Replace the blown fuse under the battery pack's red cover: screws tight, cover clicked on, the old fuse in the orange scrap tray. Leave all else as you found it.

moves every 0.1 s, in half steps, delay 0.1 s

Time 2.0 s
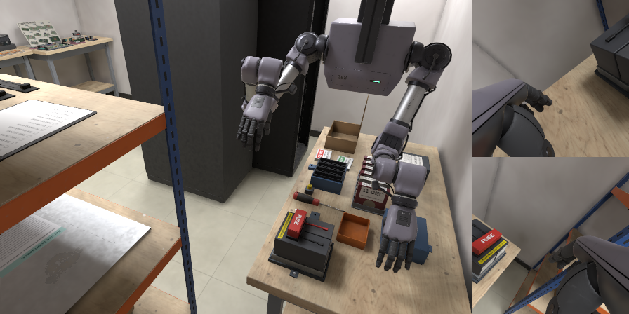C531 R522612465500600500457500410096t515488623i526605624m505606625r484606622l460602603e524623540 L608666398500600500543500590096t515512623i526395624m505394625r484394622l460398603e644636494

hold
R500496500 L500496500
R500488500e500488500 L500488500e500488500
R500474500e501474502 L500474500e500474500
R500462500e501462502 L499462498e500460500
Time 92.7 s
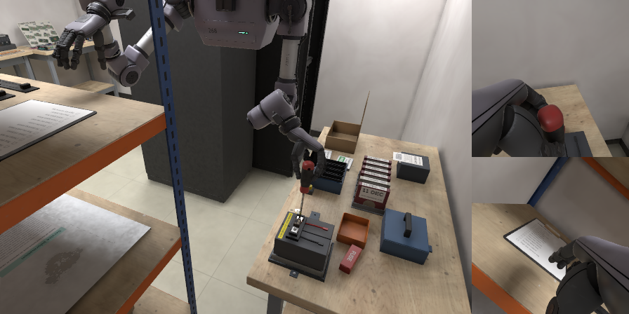C531 R399551459488597477467474409096t515488623i526605624m505606625r484606622l460602603e395577535 L551618422496587451401503514024t515474624i522434625m505435625r488457556l472459551e549606526

L489500499499414498500
L498492501501490497500
L509488503502556499500
L511486503502598499500
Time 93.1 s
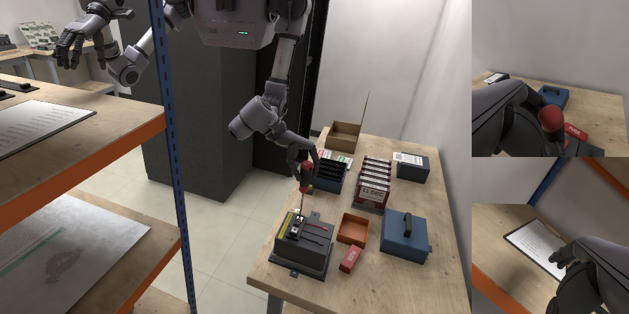C531 R399551459489597477467474409096t515488623i526605624m505606625r484606622l460602603e395577535 L550617422514587453403504477024t515474624i522434625m505435625r488457556l472459551e536603512

L515488500500620500500
L513490496498624501500
L511490494498622501500
L506492494498610501500
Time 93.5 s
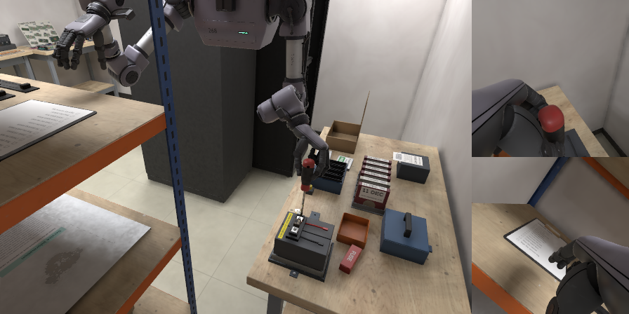C531 R399551459489597477467475409096t515488623i526605624m505606625r484606622l460602603e395577535 L552616422476588458417503555024t515474624i522434625m505435625r488457556l472459551e559605528

L503494495498598501500
L501494496501590502500
L500494494503592501500
L499496492503590501500
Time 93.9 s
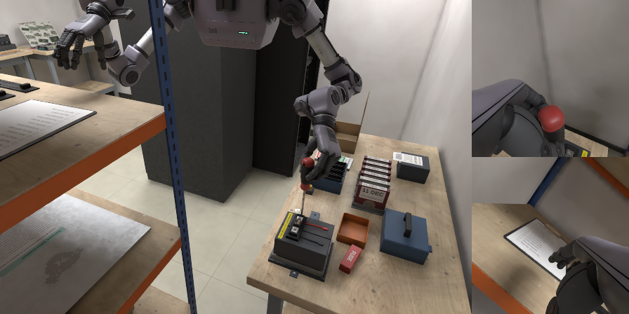C531 R399551459489597477467475409096t515488623i526605624m505606625r484606622l460602603e395577535 L551615422455588483472504596024t515474624i522434625m505435625r488457556l472459551e606585525

L499496492501582502500
L501496491501568502500
L501496491501562502500
L501496491500562500500
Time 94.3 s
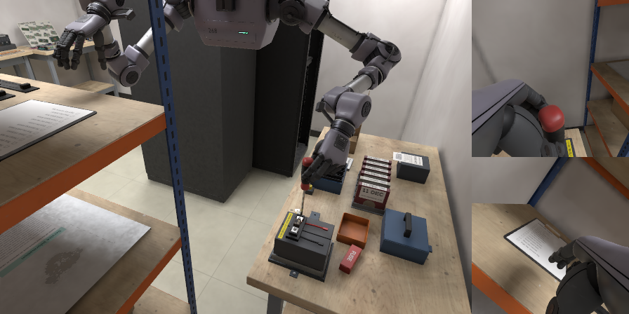C531 R399551459489597477467474409096t515488623i526605624m505606625r484606622l460602603e395577535 L551615422453588511526502596024t515474624i522434625m505435625r488457556l472459551e625558509

L499496492500566500500
L496494493500576500500
L490494495501586502500
L490494495501594502500
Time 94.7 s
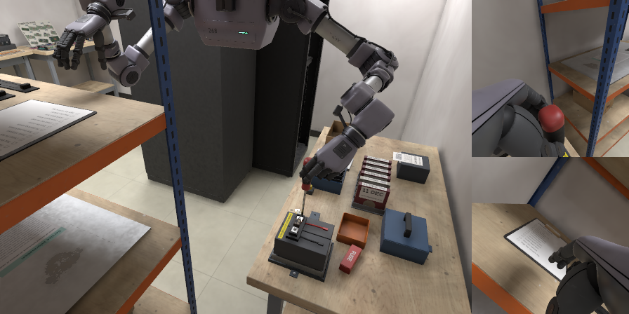C531 R399551459489597477467474409096t515488623i526605624m505606625r484606622l460602603e395577535 L551615421464588532569503572024t515474624i522434625m505435625r488457556l472459551e619562499

L489496497502598499500
L491496497502586499500
L494496500502550499500
L500498500501518497500
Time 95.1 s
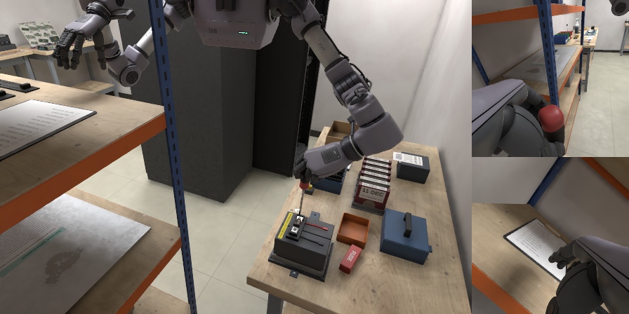C531 R399551459488597477467474409096t515488623i526605624m505606625r484606622l460602603e395577535 L550614421487587547598504519024t515474624i522434625m505435625r488457556l472459551e594576481

hold
hold
hold
hold
hold
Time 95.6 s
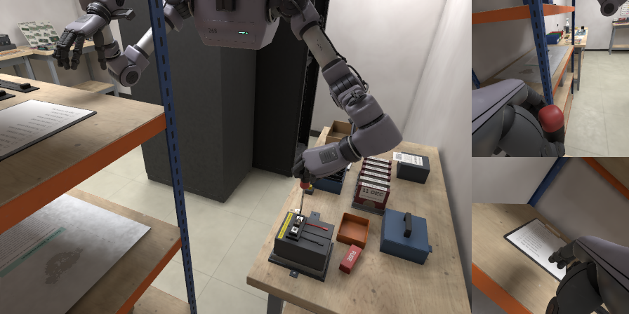C531 R399551459489597477467474409096t515488623i526605624m505606625r484606622l460602603e395577535 L550614421490587548599503516024t515474624i522434625m505435625r488457556l472459551e590577479

L501508504
L502516506
L501518504
L500514500
L502514499
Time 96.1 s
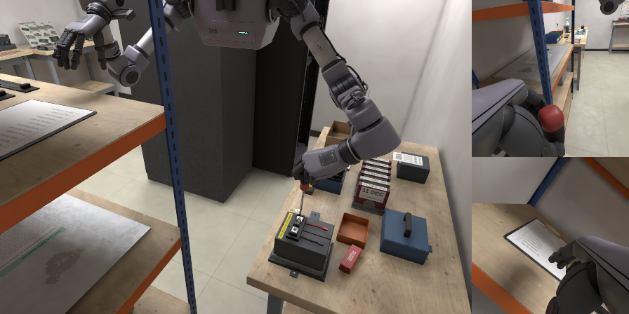C531 R399551459489597477467475409096t515488623i526605624m505606625r484606622l460602603e395577535 L551616422490587548599503516024t515474624i522434625m505435625r488457556l472459551e590577479

L502514499500494500500
L504510501500456500500
L508506504499416498500
L511506509499398498500
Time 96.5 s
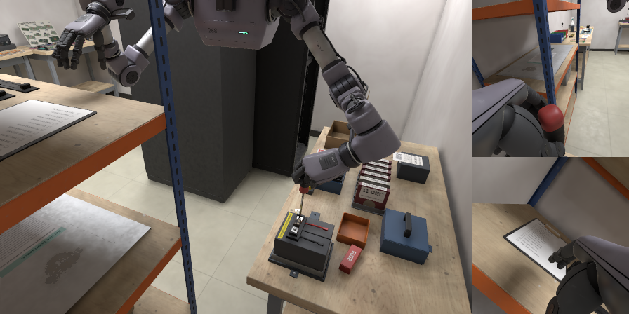C531 R399551459489597477467474409096t515488623i526605624m505606625r484606622l460602603e395577535 L550618421485587546596503527024t516474624i522434625m505435625r488457556l472459551e593577482

L505508509498398501500
L503508510499404503500
L502508514499420503500
L498506513499430503500
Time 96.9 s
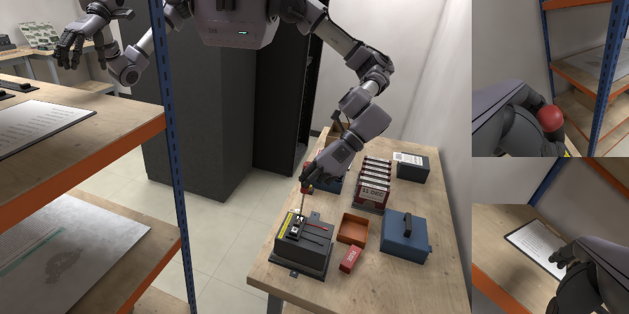C531 R399551459489597477467474409096t515488623i526605624m505606625r484606622l460602603e395577535 L552618421459588525556502583024t516474624i522434625m505435625r488457556l472459551e619563502

L495506512501434502500
L495506512501428502500
L497506509498422501500
L497506509498418501500
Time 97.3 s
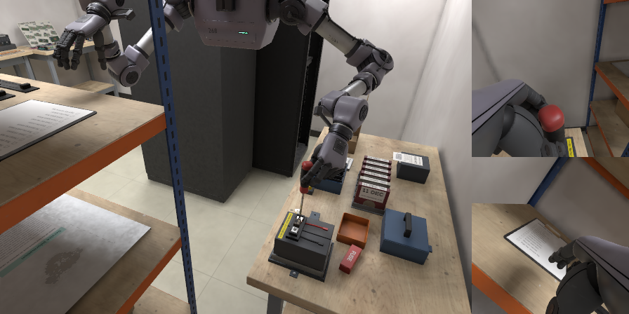C531 R399551459489597477467474409096t515488623i526605624m505606625r484606622l460602603e395577535 L551618422452588503510502599024t516474624i522434625m505435625r488457556l472459551e621567514

L498506507500412500500
L496506508500404500500
L494506506500394500500
L492506507500386500500
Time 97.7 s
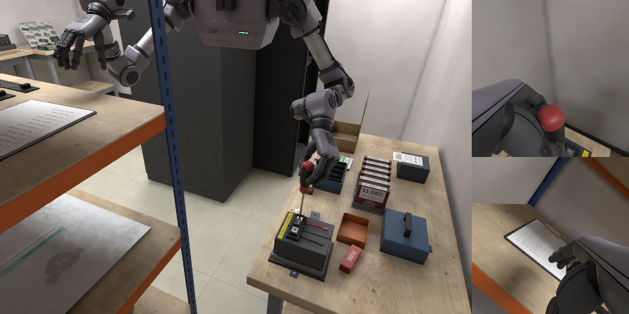C531 R399551459489597477467474409096t515488623i526605624m505606625r484606622l460602603e395577535 L551618422459587473451503587024t516474624i522434625m505435625r488457556l472459551e594594529

L489506506502380499500
L487506504501380497500
L488506502501378497500
L487506500502380499500
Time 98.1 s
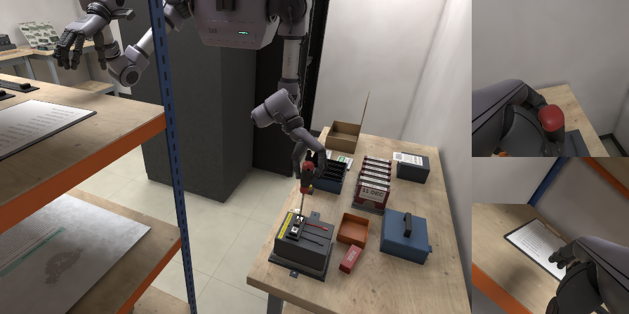C531 R399551459488597477467474409096t515488623i526605624m505606625r484606622l460602603e395577535 L551618422491587452403503523024t516474624i522434625m505435625r488457556l472459551e548606525

L492500501502414499500
L496492501501488497500
L508488504500558500500
L510486505500600500500
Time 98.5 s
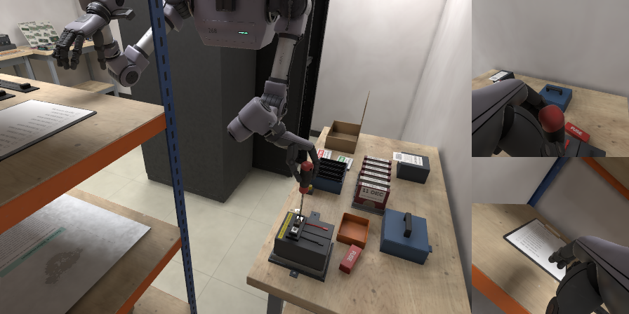C531 R399551459489597477467474409096t515488623i526605624m505606625r484606622l460602603e395577535 L550618421517587454404504471024t515474624i522434625m505435625r488457556l472459551e535602511

L513488500500618500500
L511490496500624500500
L509490495497622499500
L505492496498608501500
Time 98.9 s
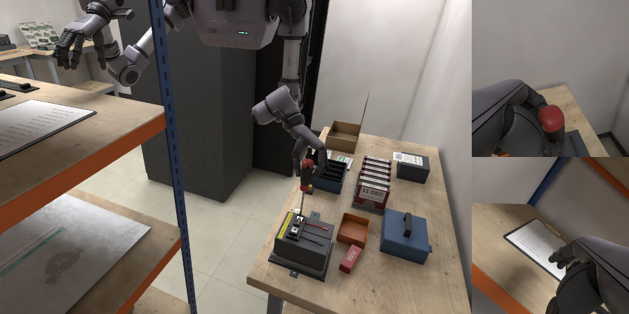C531 R399551459489597477467475409096t515488623i526605624m505606625r484606622l460602603e395577535 L551616422480588457412503546024t515474624i522434625m505435625r488457556l472459551e558605528

L501494497499596503500
L501494497501590502500
L501496497501592502500
L501496496501592502500
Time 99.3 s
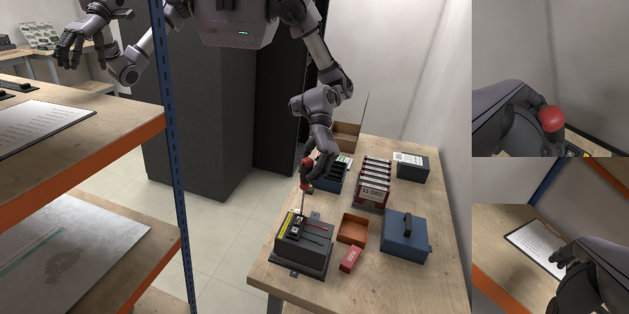C531 R399551459489597477467475409096t515488623i526605624m505606625r484606622l460602603e395577535 L551615422457588480464504593024t515474624i522434625m505435625r488457556l472459551e604586526

L502496493501582502500
L501494491501568502500
L501496491500562500500
L502496493500562500500
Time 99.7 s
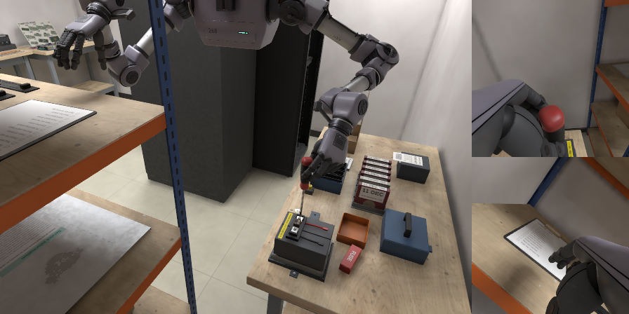C531 R399551459489597477467474409096t515488623i526605624m505606625r484606622l460602603e395577535 L551615422452588507521503598024t515474624i522434625m505435625r488457556l472459551e625558509

L500496494502568499500
L496494493502576499500
L492494494501582502500
L492496496501590502500
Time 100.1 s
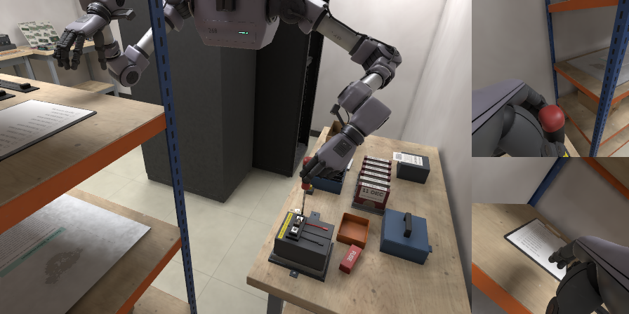C531 R399551459489597477467474409096t515488623i526605624m505606625r484606622l460602603e395577535 L551615421462588529563502577024t515474624i522434625m505435625r488457556l472459551e619561499

L492496496500596500500
L491494497502588499500
L494496500502554499500
hold
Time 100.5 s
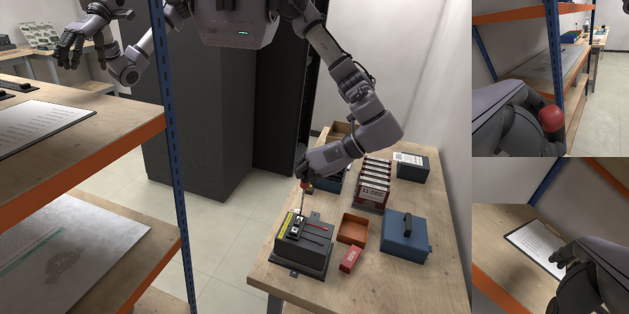C531 R399551459488597477467474409096t515488623i526605624m505606625r484606622l460602603e395577535 L551614421485587546597504524024t515474624i522434625m505435625r488457556l472459551e595576482

L504502501501504497500
Lm500518493
hold
hold
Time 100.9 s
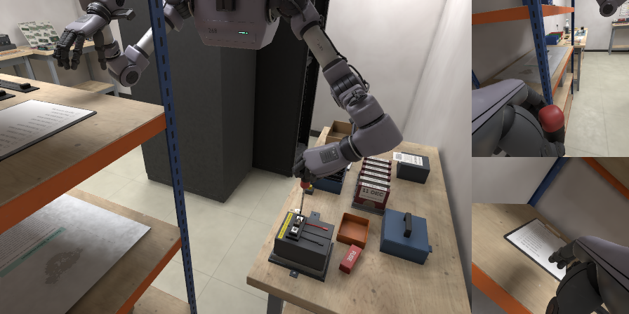C531 R399551459489597477467474409096t515488623i526605624m505606625r484606622l460602603e395577535 L551614421489587548599504515025t515474624i522434625m505435625r488457556l472459551e591577479

hold
L499506498
L499514496
L497516497
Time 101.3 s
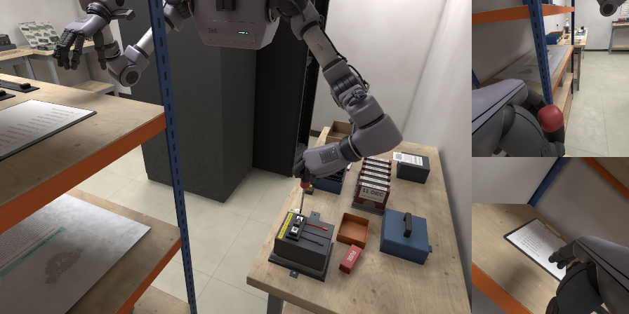C531 R399551459489597477467474409096t515488623i526605624m505606625r484606622l460602603e395577535 L551614421490587548599503515025t515474624i522434625m505435625r488457556l472459551e591577479

L499516498
L502514499
L503514501500492500500
L504510501499456498500
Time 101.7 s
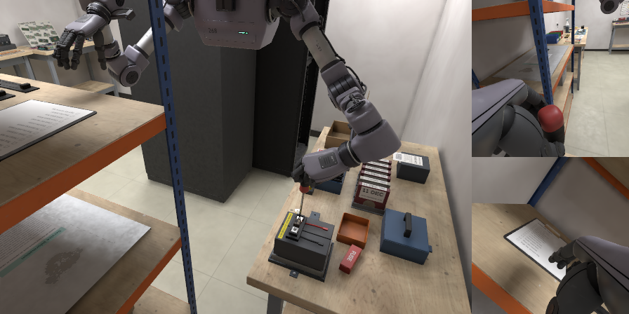C531 R399551459489597477467474409096t515488623i526605624m505606625r484606622l460602603e395577535 L551618421490587548599503515025t515474624i522434625m505435625r488457556l472459551e589578479

L510508505499418498500
L514506510500400500500
L510508511500396500500
L504508511500404500500
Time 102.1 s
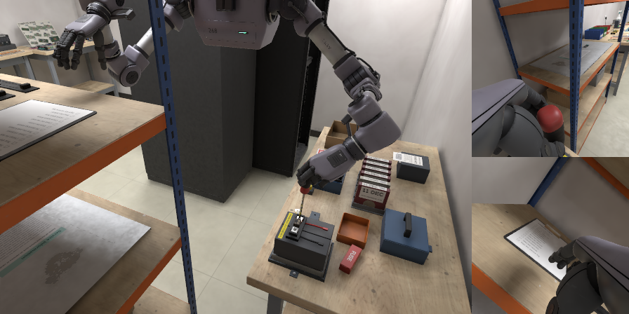C531 R399551459489597477467475409096t515488623i526605624m505606625r484606622l460602603e395577535 L552618420470588538581502559024t515474624i522434625m505435625r488457556l472459551e608572493

L500508515499418503500
L498508513499430503500
L498506513499432503500
L498506513501430502500
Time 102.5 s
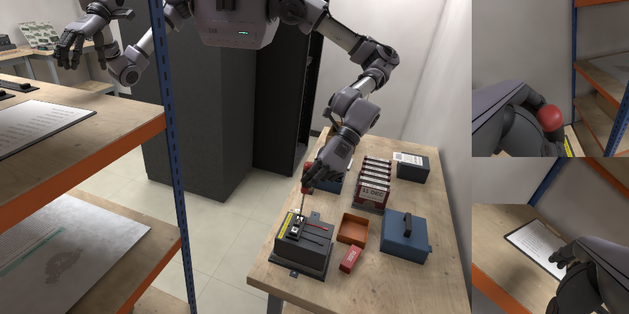C531 R399551459489597477467474409096t515488623i526605624m505606625r484606622l460602603e395577535 L552618421454588514533503594024t516473624i522434625m505435625r488457556l472459551e623560507

L498506513500422500500
L497506511498418501500
L497506509498410501500
L497506509500406500500
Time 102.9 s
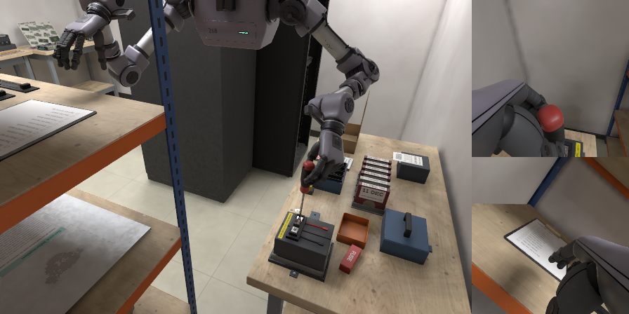C531 R399551459489597477467474409096t515488623i526605624m505606625r484606622l460602603e395577535 L551618422453587488481503598024t516474624i522434625m505435625r488457556l472459551e613578522

L494506508500394500500
L490506507500388500500
L488506508502382499500
L485506507502380499500
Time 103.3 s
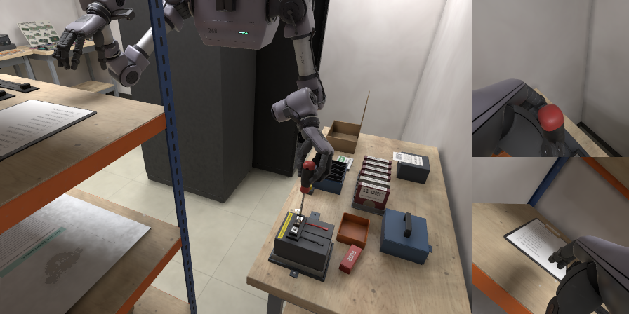C531 R399551459489597477467474409096t515488623i526605624m505606625r484606622l460602603e395577535 L552618422472587459421503561024t516473624i522434625m505435625r488457556l472459551e570603531

L484506503502380499500
L485506500502380499500
L489500499501414497500
L496492501501486497500
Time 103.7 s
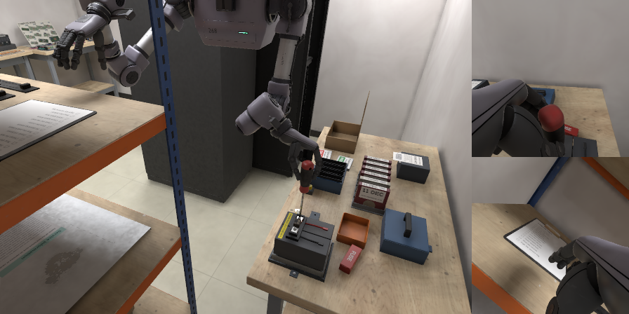C531 R399551459488597477467474409096t515488623i526605624m505606625r484606622l460602603e395577535 L551618422511587452402502482024t516474624i522434625m505435625r488457556l472459551e538604516

L508488504502556499500
L513486502500600500500
L515488500500618500500
L514490498498624501500
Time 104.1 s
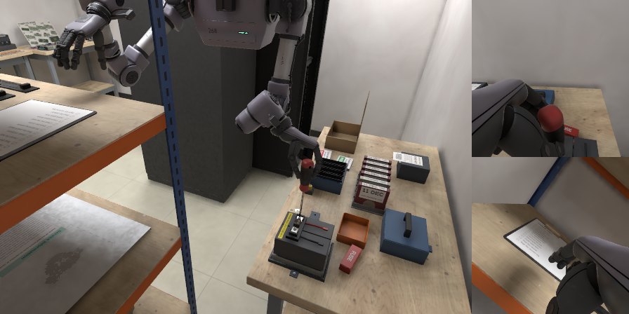C531 R399551459489597477467475409096t515488623i526605624m505606625r484606622l460602603e395577535 L551616422501588452400503505025t515474624i522434625m505435626r488457556l472459551e542605521

L511492494498620501500
L506492494498608501500
L503494495500598500500i498521492m500519491
L501494496501590502500
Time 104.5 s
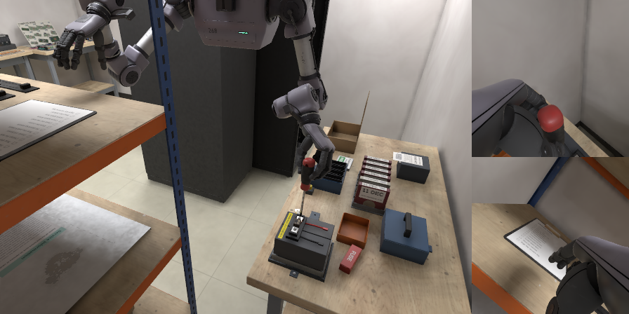C531 R399551459489597477467475409096t515488623i526605624m505606625r484606622l460602603e395577535 L552615422465588467436504577025t515474624i522434625m505435626r488457556l472459551e583599530

L502496493501590502500
L501496491503590501500
L501496491503582501500
L501494491501570502500
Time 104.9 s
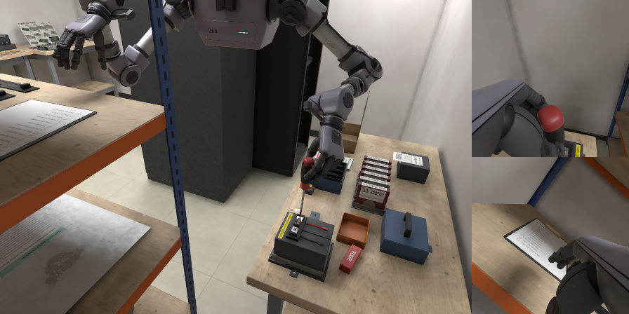C531 R399551459489597477467475409096t515488623i526605624m505606625r484606622l460602603e395577535 L551615422453588495495503600024t515474624i522434625m505435625r488457556l472459551e620568517

L501496491501560502500
L501496491500558500500
L499496492500566500500
L498496492500576500500
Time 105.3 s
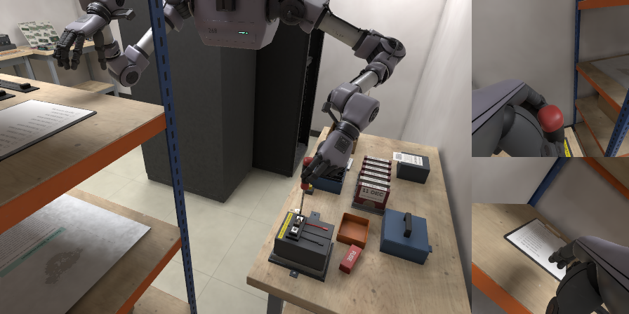C531 R399551459489597477467474409096t515488623i526605624m505606625r484606622l460602603e395577535 L551615421455588517540503592024t515474624i522434625m505435625r488457556l472459551e625554504

L492494494501586502500
L490494495501592502500
L490496495500598500500
L489496497502590499500
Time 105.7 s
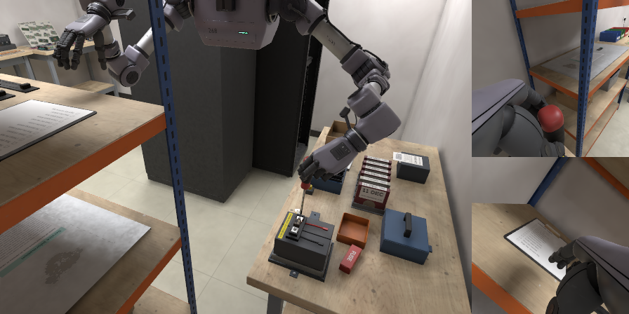C531 R399551459489597477467474409096t515488623i526605624m505606625r484606622l460602603e395577535 L551614421471587539584503555024t515474624i522434625m505435625r488457556l472459551e609570492

L493496498501554497500
L498498501501520497500
hold
L500502500
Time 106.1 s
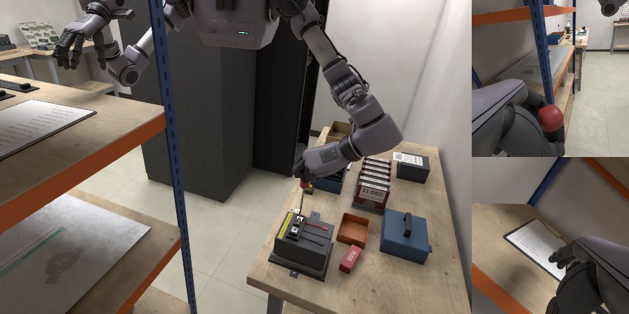C531 R399551459489597477467474409096t515488623i526605624m505606625r484606622l460602603e395577535 L551613421489587547599504516024t515474624i522434625m505435625r488457556l472459551e591576479

hold
hold
hold
L500512500
L500524500
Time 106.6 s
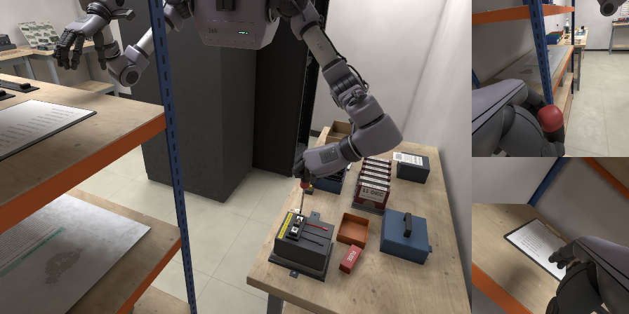C531 R399551459489597477467474409096t515488623i526605624m505606625r484606622l460602603e395577535 L551614421490587548599503515024t515474624i522434625m505435625r488457556l472459551e590577479

L500528500
L502520499500494500500
L504510501499458498500
L509508503499418498500
